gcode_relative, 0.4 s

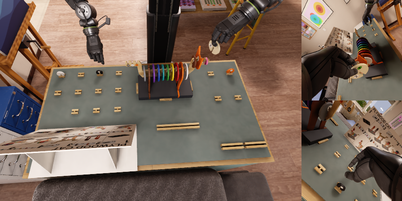R 425 -295 124, 8 3 -100, 97 25 9, 6, tips 12 26 104, 13 53 105, 5 37 62, -8 34 56, -18 32 50. L 450 174 274, 5 -9 -99, -44 89 -10, 1, tips 13 -32 104, 20 -46 106, 5 -46 105, -8 -36 47, -18 -34 43. Base. Camera 931 -64 710, -46 0 -89, -3 100 1

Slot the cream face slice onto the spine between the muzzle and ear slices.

T1 G91 G1 X-4.0 Y-29.2 Z-30.1 A0.2 B-0.6 C-6.4 S6.6
T2 G91 G1 X19.6 Y-28.9 Z14.8 A-3.5 B-1.5 C-13.3 S0.0
